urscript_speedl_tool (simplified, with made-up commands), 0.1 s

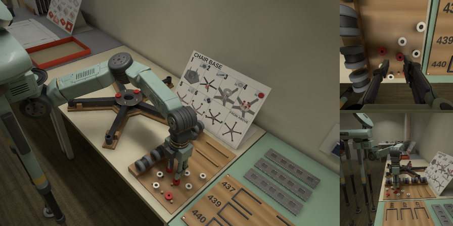R 62 744 547, -1 100 1, 68 1 -73, 36. Base. Camera 828, 4 66 75, 100 -6 0

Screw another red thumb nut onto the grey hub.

speedl(in_tool([-0.006, 0.021, 0.055, -0.03, -0.05, -0.21]), a=5)
rq_move(179)
set_base([0.000, 0.000, 0.00])
